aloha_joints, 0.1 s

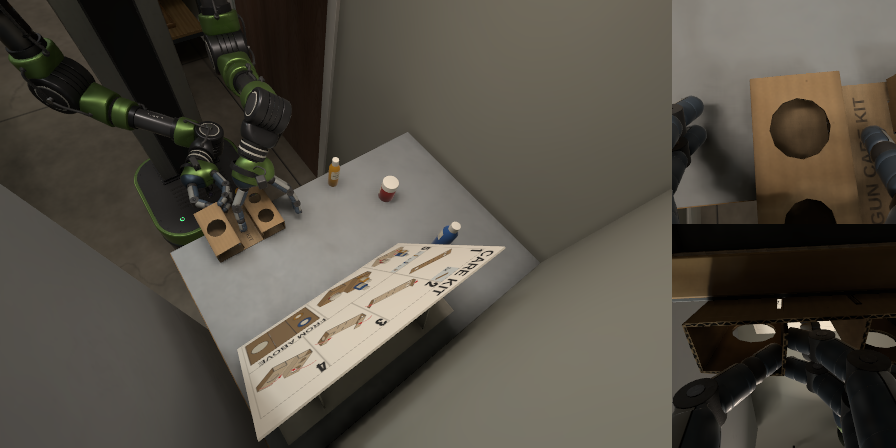R joints -46 2 77 -97 -88 14, 561 -20 33, 99 0 11, 1 100 -5, 0, tips 0 -7 144, 12 8 147, -12 4 145. L joints -10 13 97 37 -82 80, 641 67 23, 55 -4 -83, -18 -98 -7, 115, tips 0 67 145, 12 -66 147, -12 -66 147. Torso joints 545. Base. Camera 1004 -68 687, -35 34 -88, 57 81 9
[-0.168, 0.228, 1.701, 0.651, -1.424, 1.391, 0.91, 0.000, 0.067, 0.145, 0.012, -0.066, 0.147, -0.012, -0.066, 0.147, -0.811, 0.026, 1.339, -1.693, -1.542, 0.242, 0.00, 0.000, -0.007, 0.144, 0.012, 0.008, 0.147, -0.012, 0.004, 0.145, 0.545, 0.000, 0.000, 0.000]

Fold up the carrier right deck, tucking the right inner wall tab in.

[-0.178, 0.227, 1.691, 0.621, -1.421, 1.391, 0.89, 0.000, 0.065, 0.146, 0.012, -0.066, 0.147, -0.012, -0.066, 0.147, -0.810, 0.027, 1.333, -1.712, -1.543, 0.224, 0.00, 0.000, 0.021, 0.126, 0.012, -0.018, 0.133, -0.012, -0.015, 0.134, 0.544, 0.000, 0.000, 0.000]
